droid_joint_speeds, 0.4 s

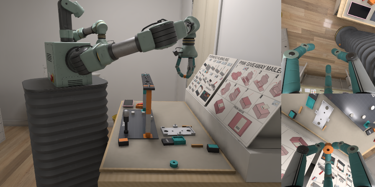R joints 118 51 -106 84 -116 122 104, 521 -368 294, 1 0 -100, 42 91 0, 23, tips 0 -19 146, 17 10 146, -17 10 146. L joints 134 69 -105 118 -113 133 -77, 356 359 322, 0 -1 -100, 20 -98 1, 61, tips 0 19 149, 43 -24 146, -42 -23 147. Torso joints 424. Base. Camera -213 -1093 455, 52 82 -25, 85 -53 1

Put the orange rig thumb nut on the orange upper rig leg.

[0.32, 0.52, 0.09, 0.88, -0.06, 0.35, 0.61, 0.94, 0.000, 0.000, 0.000, 0.000, 0.000, 0.000, 0.000, 0.000, 0.000, 0.00, 0.00, 0.00, 0.00, 0.00, 0.00, 0.00, 0.57, 0.000, 0.000, 0.000, 0.000, 0.000, 0.000, 0.000, 0.000, 0.000, 0.000, 0.000, 0.000, 0.000]
